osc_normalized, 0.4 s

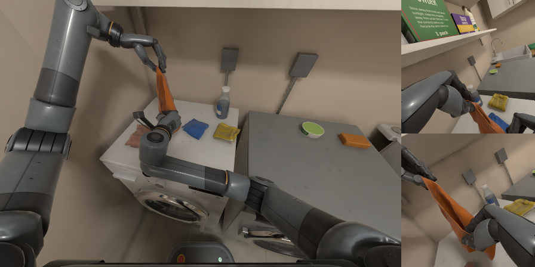R 572 155 1023, 75 56 -35, 60 -80 0, 0, tips 17 39 124, 24 50 125, 6 48 125, -13 48 121. L 626 143 1181, -7 -40 -91, -47 82 -33, 0, tips 16 -38 124, 24 -52 125, 6 -51 125, -13 -47 121. Base. Head 0 46. Camera 131 1 1365, 70 0 -72, 0 -100 0

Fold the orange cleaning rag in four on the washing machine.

[-0.082, -0.140, 0.036, -0.163, 0.070, 0.117, 1.00, 0.000, 0.000, 0.000, 0.000, 0.000, 0.000, 0.000, 0.000, 0.000, 0.000, 0.000, 0.000, -0.056, 0.005, 0.018, 0.049, -0.002, 0.097, 1.00, 0.000, 0.000, 0.000, 0.000, 0.000, 0.000, 0.000, 0.000, 0.000, 0.000, 0.000, 0.000, 0.000, 0.000, 0.000, 0.000, 0.000]
